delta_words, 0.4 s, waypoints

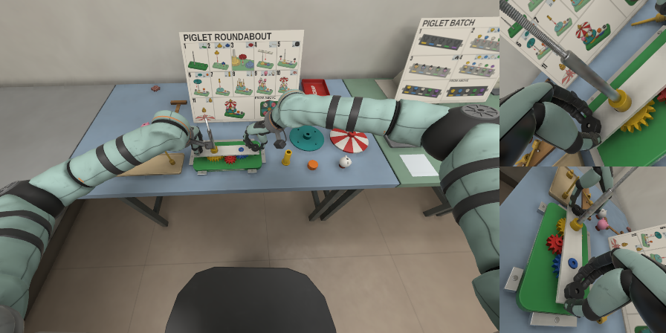R 18 463 381, 2 100 -1, -89 2 45, 23, tips 13 21 104, 20 57 105, 5 57 105. L -172 462 372, -1 100 -1, 7 -1 -100, 23, tips 12 -21 105, 20 -57 106, 5 -57 106. Base. Head 1 46. Camera 518, 0 84 54, 100 0 0

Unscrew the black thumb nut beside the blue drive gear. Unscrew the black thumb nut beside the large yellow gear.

R left 1 near 1 cw 47 open 6t501497500i500502500m500503500 L right 0 cw 48 open 8t499503500i500495500m500495500 B500500500
